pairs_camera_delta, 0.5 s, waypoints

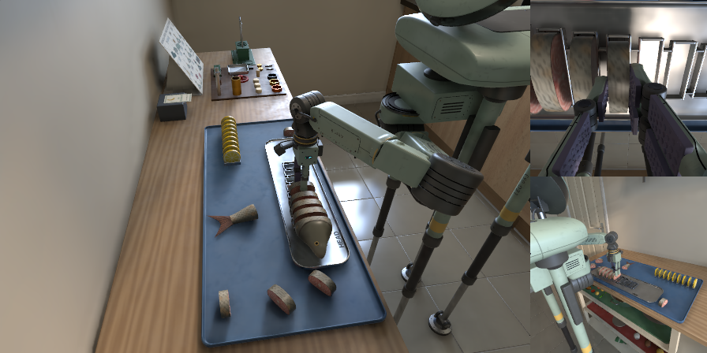R 111 17 979, 2 78 63, -14 -62 77, 19. Base. Camera 700, -2 -78 -63

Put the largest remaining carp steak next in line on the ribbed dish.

position x=+0 y=+9 z=+7 grip=-5
